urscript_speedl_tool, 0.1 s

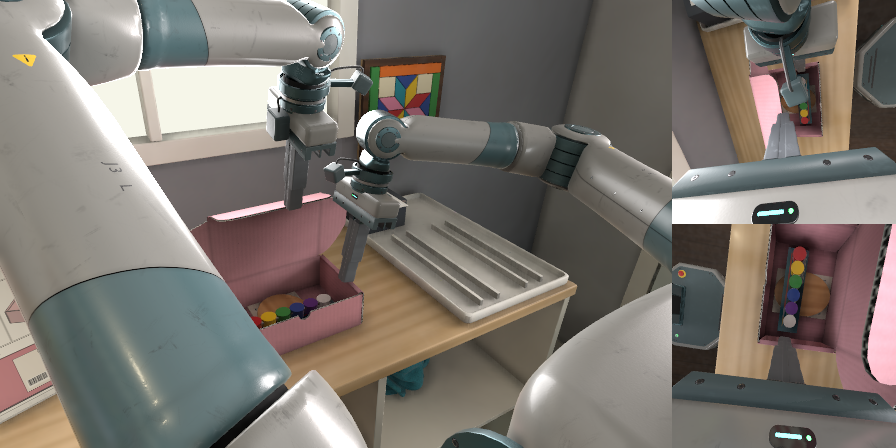R 27 451 681, -19 98 -10, -50 -1 87, 0. L -64 292 651, -12 97 22, 49 25 -83, 0. Base. Camera 534, 1 46 89, 100 -1 0

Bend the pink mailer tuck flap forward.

speedl(in_tool([0.000, 0.000, 0.000, 0.00, 0.00, 0.00]), a=5) # right
rq_move(255) # right
speedl(in_tool([-0.004, 0.022, 0.091, 0.33, 0.01, 0.02]), a=5) # left
rq_move(255) # left
set_base([0.000, 0.000, 0.00])
